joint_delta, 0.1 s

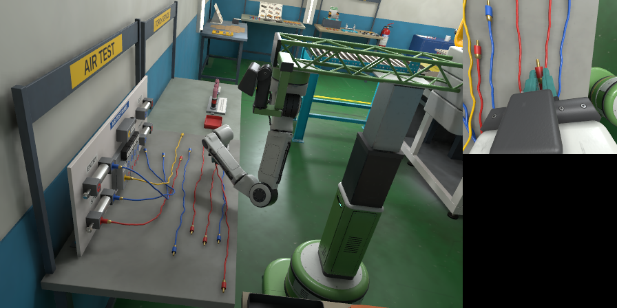R joints -90 27 118 131 -43 -89 31, 580 -196 63, 11 -49 -87, -97 -22 1, 14. Torso joints 521. Base. Camera 545 1331 953, -2 -87 -49, -99 -4 12

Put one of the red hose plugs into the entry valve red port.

R519443399464525462507486 B500500500
